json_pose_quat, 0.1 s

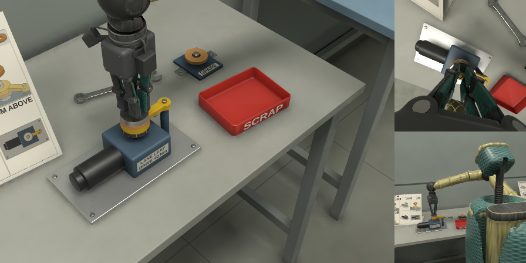R 646 319 151, 0 0 -100, 17 -99 0, 13. Camera 38 731 818, 51 -48 -71, -67 -74 2
{"arm": {"position": [0.646, 0.319, 0.151], "rotation": [0.001, 0.997, 0.084, 0.001], "gripper": 0.013}}

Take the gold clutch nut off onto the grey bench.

{"arm": {"rotation": [-0.001, 0.949, 0.314, 0.000], "gripper": 0.000}}
